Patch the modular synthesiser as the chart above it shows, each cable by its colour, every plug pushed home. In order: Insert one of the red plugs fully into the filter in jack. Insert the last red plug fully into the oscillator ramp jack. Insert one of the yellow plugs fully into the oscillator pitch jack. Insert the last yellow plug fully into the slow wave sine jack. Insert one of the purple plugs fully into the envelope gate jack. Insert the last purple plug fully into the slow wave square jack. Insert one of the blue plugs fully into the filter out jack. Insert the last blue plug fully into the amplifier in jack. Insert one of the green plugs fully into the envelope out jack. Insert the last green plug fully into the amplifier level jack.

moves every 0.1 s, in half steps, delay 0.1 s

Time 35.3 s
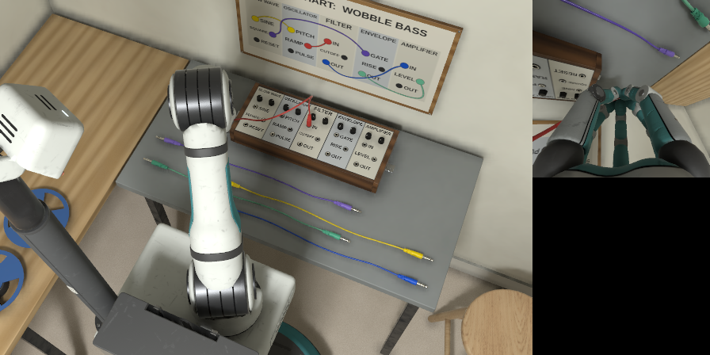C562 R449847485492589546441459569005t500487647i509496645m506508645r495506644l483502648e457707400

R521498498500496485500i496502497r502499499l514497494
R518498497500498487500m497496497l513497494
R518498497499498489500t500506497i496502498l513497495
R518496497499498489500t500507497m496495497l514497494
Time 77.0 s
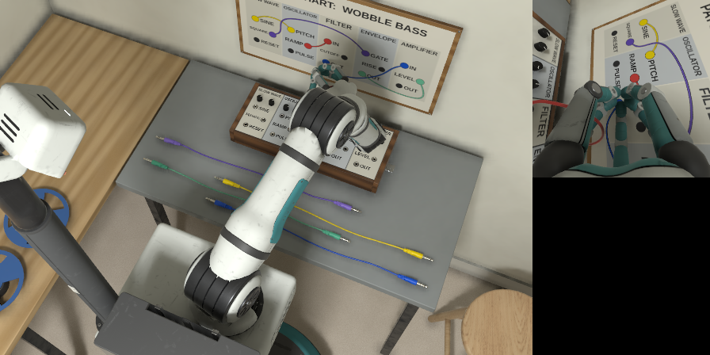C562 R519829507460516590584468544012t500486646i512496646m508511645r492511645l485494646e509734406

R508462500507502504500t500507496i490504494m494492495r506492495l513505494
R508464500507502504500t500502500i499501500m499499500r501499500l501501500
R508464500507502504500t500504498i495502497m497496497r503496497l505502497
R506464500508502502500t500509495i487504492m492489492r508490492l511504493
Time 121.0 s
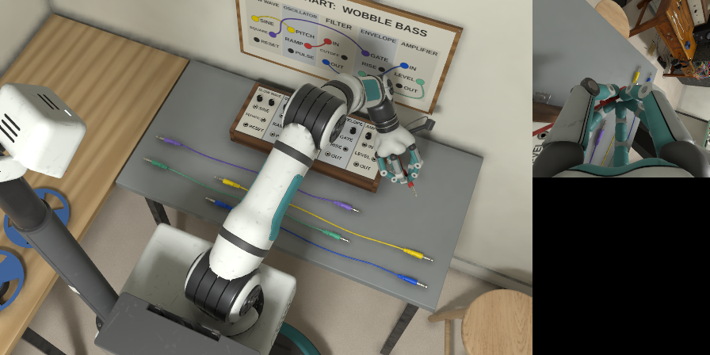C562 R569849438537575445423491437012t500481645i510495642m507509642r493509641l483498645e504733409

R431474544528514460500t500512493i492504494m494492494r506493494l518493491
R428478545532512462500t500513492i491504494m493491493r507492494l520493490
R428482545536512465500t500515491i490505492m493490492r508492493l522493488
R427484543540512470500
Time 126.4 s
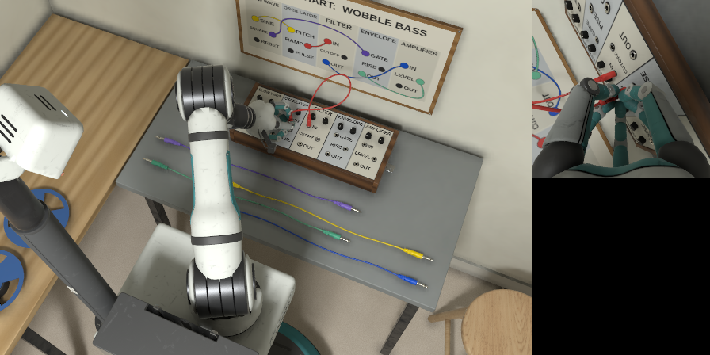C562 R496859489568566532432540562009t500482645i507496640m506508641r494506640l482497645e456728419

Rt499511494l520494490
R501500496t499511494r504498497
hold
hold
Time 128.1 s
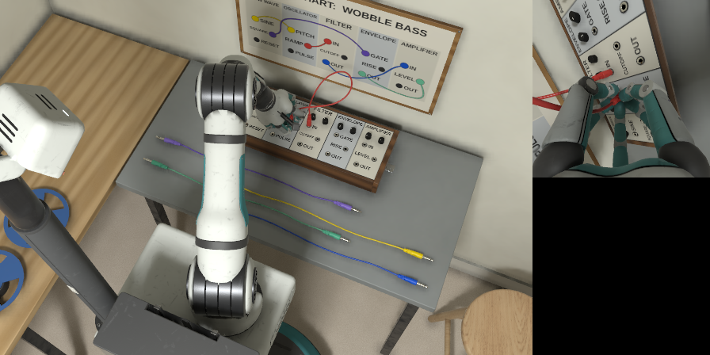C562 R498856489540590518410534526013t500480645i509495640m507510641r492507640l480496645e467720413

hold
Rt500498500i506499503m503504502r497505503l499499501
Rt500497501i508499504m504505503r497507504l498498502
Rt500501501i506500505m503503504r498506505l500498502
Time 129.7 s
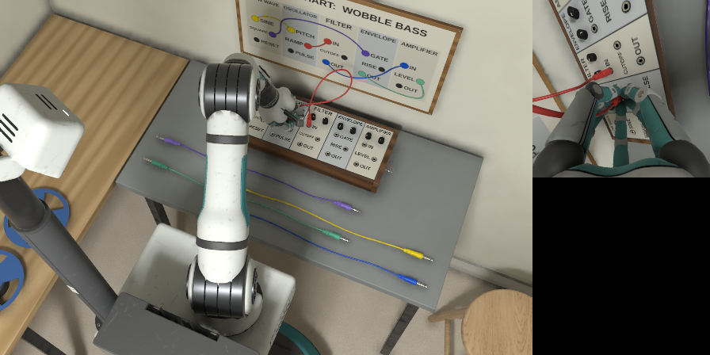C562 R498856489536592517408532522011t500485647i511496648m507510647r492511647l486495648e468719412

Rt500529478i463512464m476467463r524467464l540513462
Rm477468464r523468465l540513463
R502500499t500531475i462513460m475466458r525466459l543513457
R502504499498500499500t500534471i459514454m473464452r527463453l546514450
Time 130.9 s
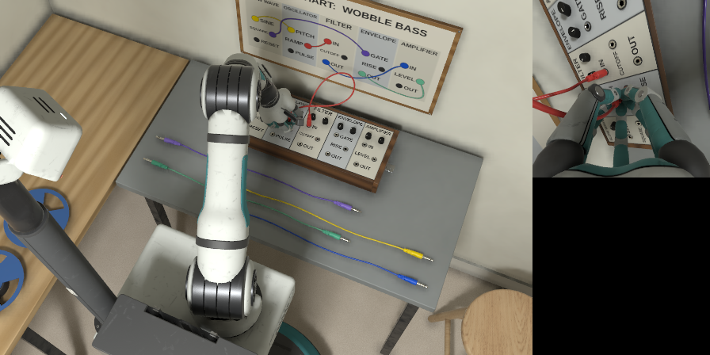C562 R498860489535593512407532520005t500489646i508497645m506507646r493509646l488497647e469724416

hold
R505516497
R505510497
R505506497
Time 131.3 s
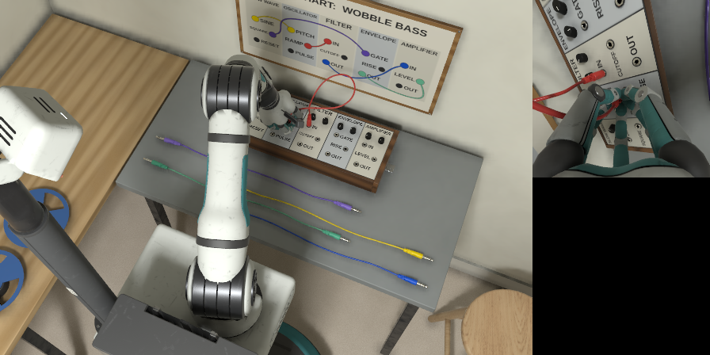C562 R498861489535593512407532520005t500489646i508497645m506507646r493509646l488496647e469724416

R505504497
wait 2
R503502497t500533471i460514454m474464451r526464452l545514450
R501500496t500517485i476508477m484478475r516478476l528509474
R501498496t500493498i505499497m502503496r498502496l499499495
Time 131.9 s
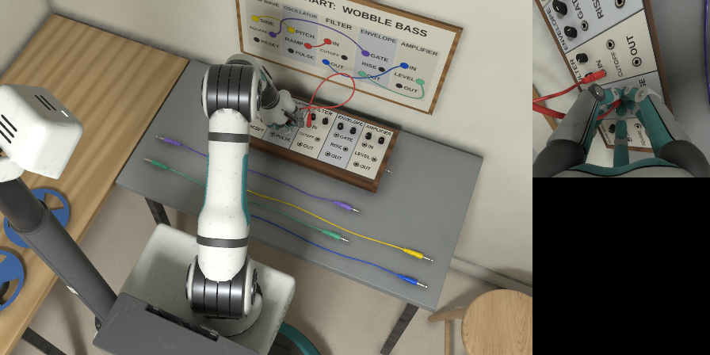C562 R498861489534593511407532520005t500489646i508497645m506508646r493509646l488497647e469724416

Rt500482501i519495502m511516501r490514501l485495500
R499494496t500481502i521494502m512518502r488516502l483494501
R497490495t500483503i518495503m511516503r489515503l483494502
R495484496t500490501i507498501m504506501r496506501l493498501
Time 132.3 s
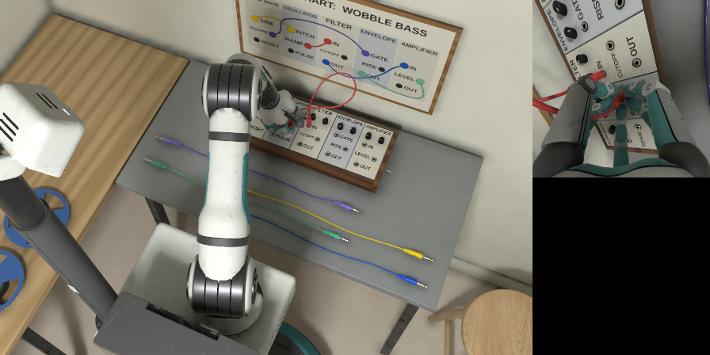C562 R498861488535593511408532520031t500474646i521493645m513518645r486519645l478493645e469724416

R491476495t500494501i501500501r500501501l499500501
R482466490t500498500m499499500r501498500
R476456482498496499500t500503500
R476454462491484495500t500506500
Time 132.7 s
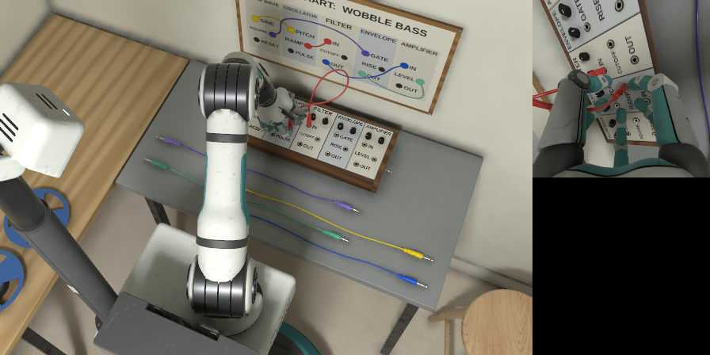C562 R495856488535593511408532520048t500464647i528491647m517524646r482524647l471491647e467720413

R485458437484468491500
R504466424478460489500
R522474419472456488500
R540482420470456487500t500501500
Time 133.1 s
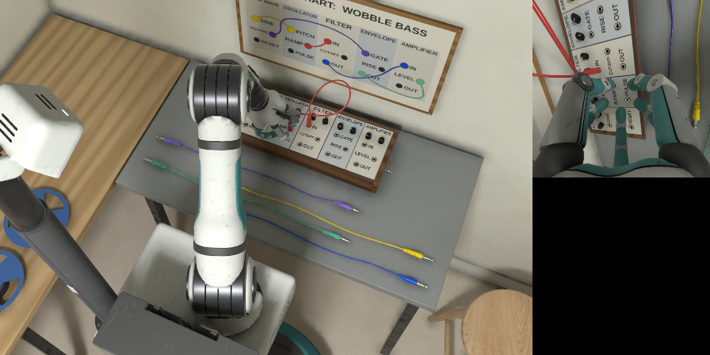C562 R493847476538592509408538498043t500470647i528491647m517524646r483523647l472491647e465711405

R552488422469458486500
R563492423467460486500
R568494424464460487500
R572494425464462489500
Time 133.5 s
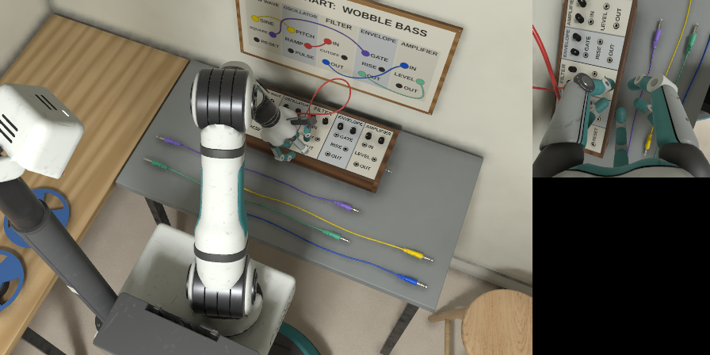C562 R503844459545589501419542459042t500471647i528491647m517524646r483523646l472491647e468706399

R573496424463462491500
R575498422462462493500
R577498423462462495500
R579500425459464496500
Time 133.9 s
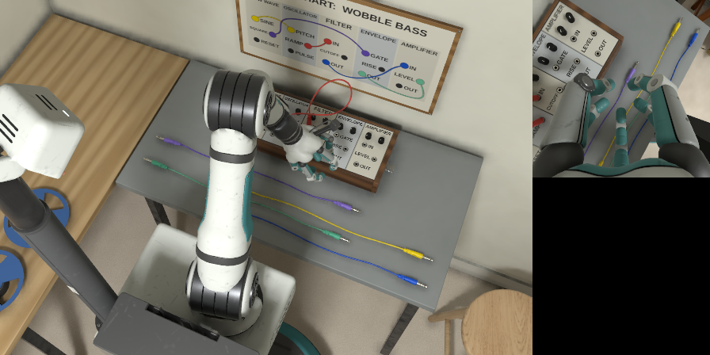C562 R519844443552585491438530428042t500471647i528491647m517524646r483523646l472491647e474704395

R581500424459466496500
R581502424459466498500
R581502424458468500500
R581504424458470502500
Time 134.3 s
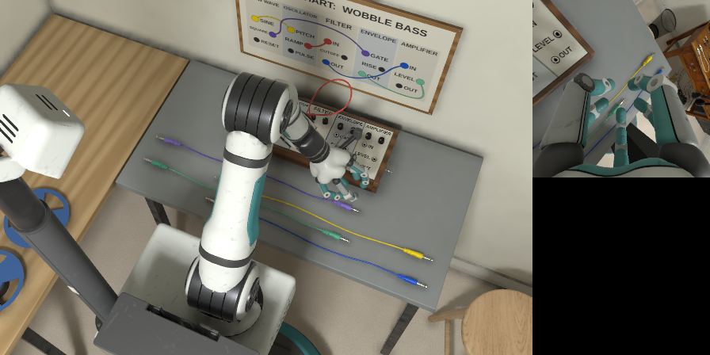C562 R537844427557580480460505408042t500471647i528491647m517524646r483523646l472491647e482704393

R581508424459470505500
R580512426458470506500
R580516428458470508500
R577528431457472510500
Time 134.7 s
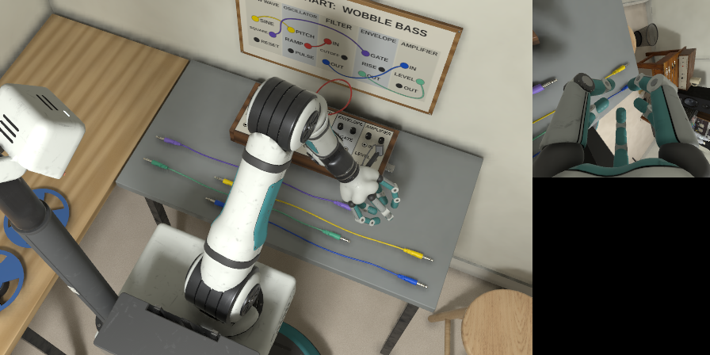C562 R555846410559574469483474405042t500471647i528491647m517524646r483523646l472491647e492707392

R571538436459472513500
R558540451465476513500
R542534464474482509500
R523522480486490506500
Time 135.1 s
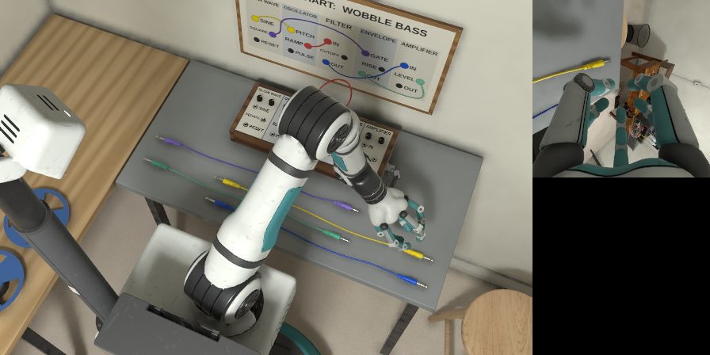C562 R570853397560569460505447416042t500471647i528491647m517524646r483523646l472491647e505716392

R509512490493494502500
R504504495
hold
R501498498500500500500
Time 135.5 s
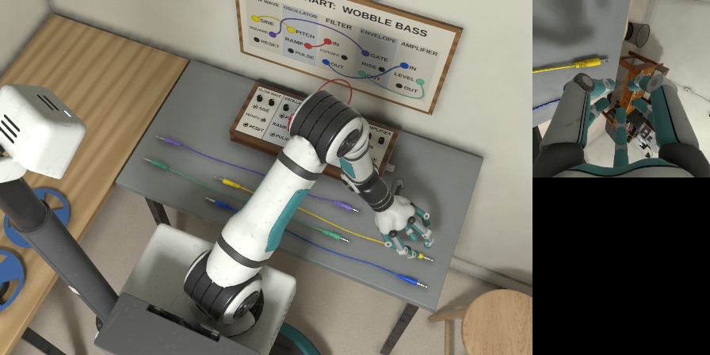C562 R573856394560568458511441420042t500471647i528491647m517524646r483523646l472491647e509719393

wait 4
R498500499
hold
R498498499
hold
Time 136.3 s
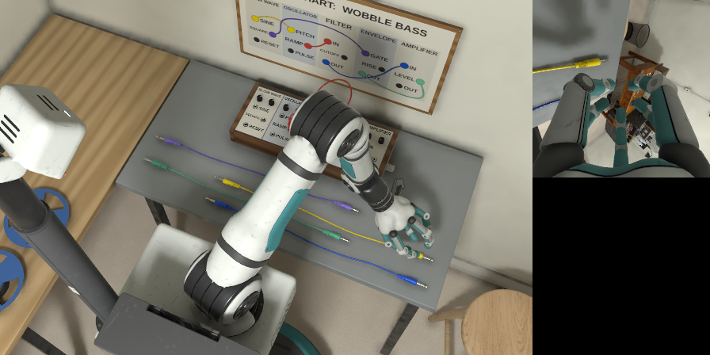C562 R573857394560568458511440420042t500471647i528491647m517524646r483523646l472491647e509719393

hold
R508516500500502500500
R515538505501502502500
R519560506503504503500
R517572505503504503500
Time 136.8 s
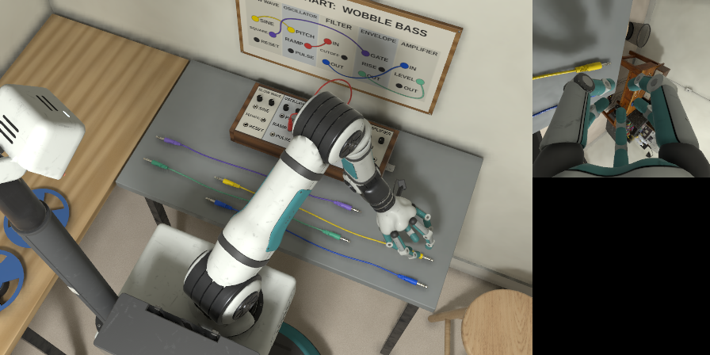C562 R575861395559568457511441420042t500471647i528491647m517524646r483523646l472491647e511723395

R510566503
R502548499
R501530498
R499516498
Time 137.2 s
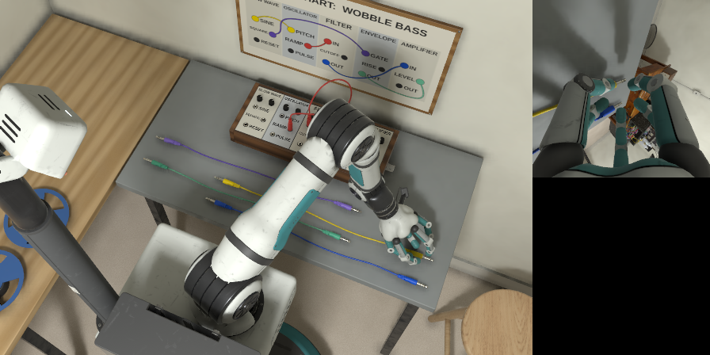C562 R578874396557570457510442419042t500471647i528491647m517524646r483523646l472491647e517734399

R498506499
Rt500499500
hold
Rl499498500
Rt500500501i498500500r501499500l502499500
R501504498t500504501i494502500m498496501r503496500l505500500
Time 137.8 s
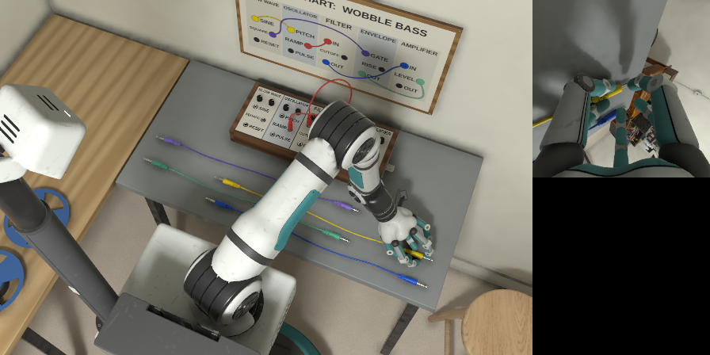C562 R577877396557570457510442419041t500473646i528491647m517524646r483523646l473492646e518736399

R501510498t500508500i491503499m496494500r505494500l508502500
R499512498t500509500i489503499m494491500r507492500l510502500
R499510498t500509501i489503500m493490500r507491500l510502501
R499508496t500503501i491503500m493491500r507491500l507499501
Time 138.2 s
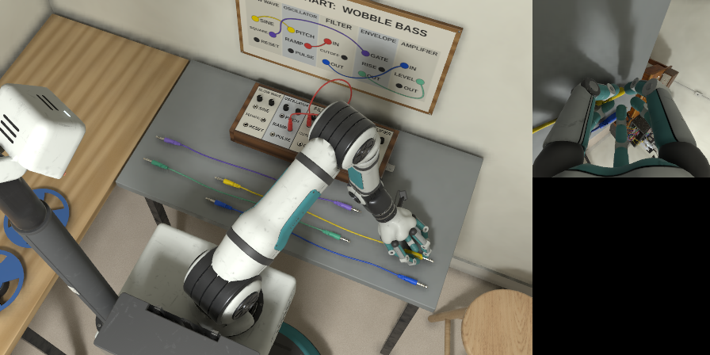C562 R577878396557570457510442419024t500482646i519494646m513517647r488517647l480497646e518737400

Rt500504501i495502500m497496500r503495500l507497500
Rt500502500m498497499
Rt500508496i491503494m494492494r506492494l515498493
Rt500515492i482506488m488484488r511484488l525500486
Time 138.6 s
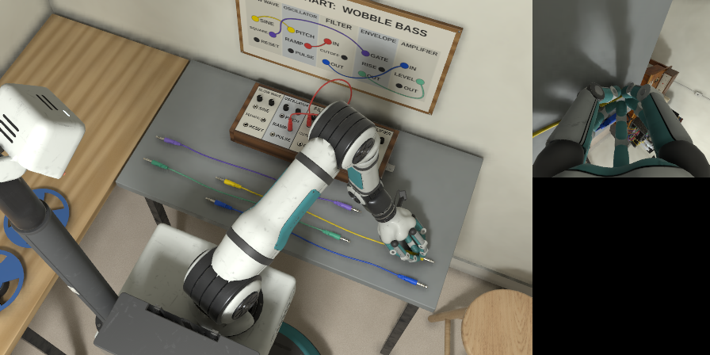C562 R577878397558570457510442419012t500486647i512496647m508511647r492511647l481501648e518738400

Rt500518489i478507485m486481485r513481484l530501482
Ri480507486r512484486l530500482
R499500496t500517489m488484486r512483485
R499492496r512484486
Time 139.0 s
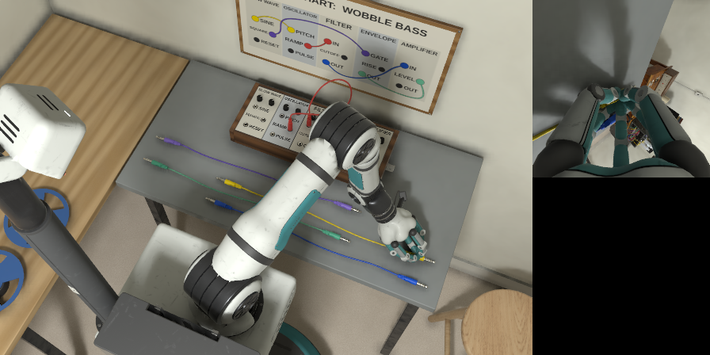C562 R577879396557570457510442419004t500488646i506496644m505507644r495507644l483503647e518738400

R499480496
R501466496t500517490i483507487m489485487l528499483
R499454498
R498446499t500511494i490505493m493490493r507490493l521498490
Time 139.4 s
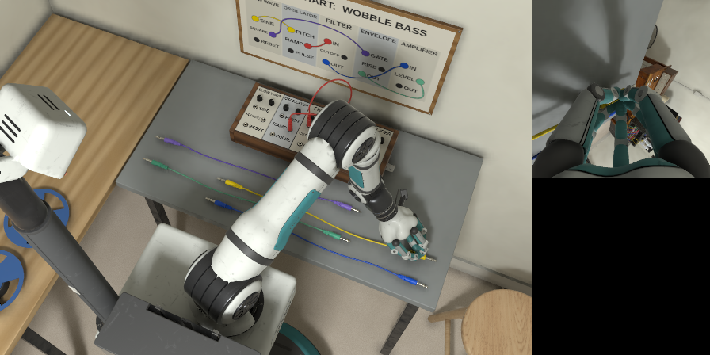C562 R578874396557570457510442419004t500488646i506496644m505507644r495507644l484503647e517735399

R499444498m493491493r507491493l520497490
R501452498
R501466498i491505494m494492494r507492494
R500482500t500511494r506492494l519497491
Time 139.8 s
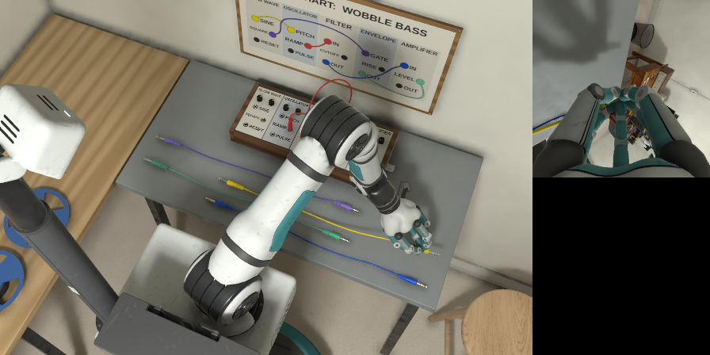C562 R577863396557570457510442419004t500487647i507496644m505507644r495507644l483503647e514726395

Rt500510494i492504494r506493494
Rm494493494l518497491
Ri492504495r505493495
R499500498
